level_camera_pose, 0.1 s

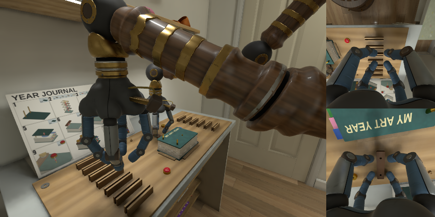R -35 327 679, 0 100 0, -100 0 2, 58, tips 0 -38 179, 39 0 179, 0 39 179, -39 0 179. L -100 207 298, 0 100 0, 12 0 -99, 34, tips 0 27 179, 26 0 179, 0 -26 179, -26 0 179. Base. Camera 1168, 0 30 95, 100 1 0
R491582420500600500400500502058t500500500i500500500m500500500r500500500 L475552325500600500512500401034t500500500i500500500m500500500r500500500 B500500500

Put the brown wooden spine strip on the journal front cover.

R491584420500600500400500502058 Lr499500501
